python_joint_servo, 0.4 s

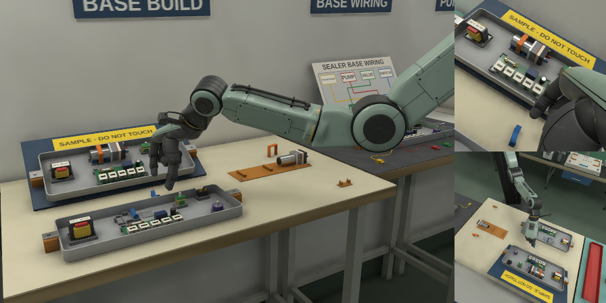R joints -21 39 65 -21 -67 49, 814 231 66, 14 16 -98, 92 -38 7, 43, tips 19 13 148, 19 99 150, 8 52 89, -14 48 80. Torso joints 661. Base. Camera 140 917 439, 54 -78 -31, -82 -57 -2
arm.servo_j([-0.368, 0.675, 1.140, -0.375, -1.174, 0.853])
arm.gripper.move(0.043)
arm.move_thumb(0.019, 0.013, 0.148)
arm.move_index(0.019, 0.099, 0.150)
arm.move_middle(0.008, 0.052, 0.089)
arm.move_ring(-0.014, 0.048, 0.080)
torso.move(0.661)
base.move(0.000, 0.000, 0.000)

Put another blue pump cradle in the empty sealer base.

arm.servo_j([-0.347, 0.682, 1.121, -0.310, -1.148, 0.838])
arm.move_middle(0.008, 0.052, 0.088)
arm.move_ring(-0.014, 0.048, 0.079)
